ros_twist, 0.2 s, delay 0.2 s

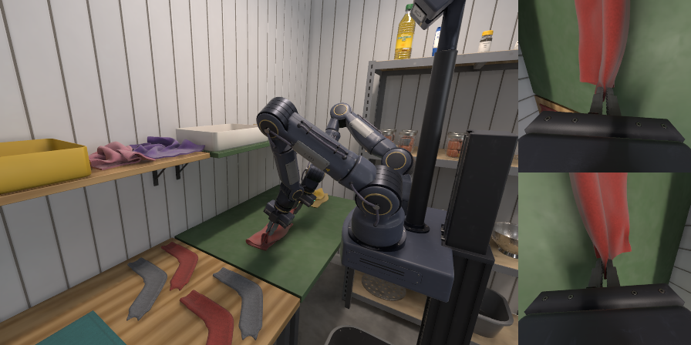R 460 -105 87, 41 0 -91, 91 1 41, 7. L 450 133 85, 41 0 -91, -91 0 -41, 6. Base. Camera -37 904 585, 56 -79 -27, -82 -58 1

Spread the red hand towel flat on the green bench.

right_twist: {linear: {x: 0.075, y: 0.004, z: 0.090}, angular: {x: 0.01, y: -0.26, z: 0.00}}
right_gripper: {position: 0.007}
left_twist: {linear: {x: 0.086, y: 0.004, z: 0.091}, angular: {x: 0.00, y: -0.26, z: 0.00}}
left_gripper: {position: 0.007}
cmd_vel: {linear: {x: 0.000, y: 0.000}, angular: {z: 0.00}}
